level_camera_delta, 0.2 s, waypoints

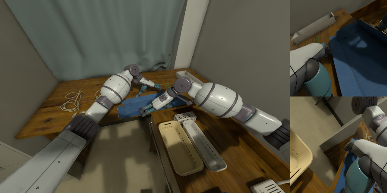R 78 502 444, -10 95 30, -93 1 -36, 119, tips 24 -44 130, 30 159 130, 10 162 130. L 32 506 613, 4 99 -9, -94 1 -33, 119, tips 17 45 130, 27 -161 129, 6 -160 132. Base. Head -9 40. Camera 610, 0 64 77, 100 0 0

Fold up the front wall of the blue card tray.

R497496514502499501500t494501500i500500501m493497502 L505511488510501503500t512500499i509503502m500500500 B500500500
